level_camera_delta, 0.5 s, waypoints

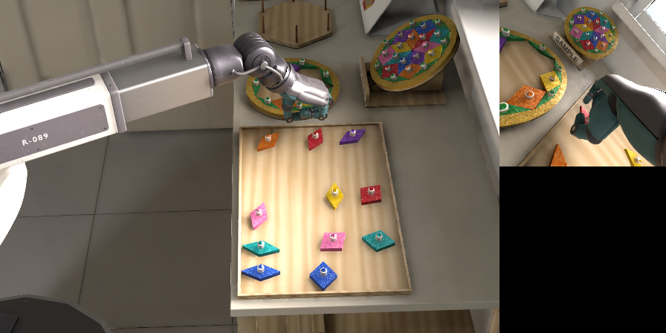R 70 1116 1330, 0 100 1, 97 0 25, 7, tips 18 29 104, 18 66 105, 6 36 86, -9 31 78, -18 32 70. Camera 1154, -3 68 73, 100 4 0

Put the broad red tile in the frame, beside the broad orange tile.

R595502330499529500499t500500500i500500500m500500501r500499499l500500500
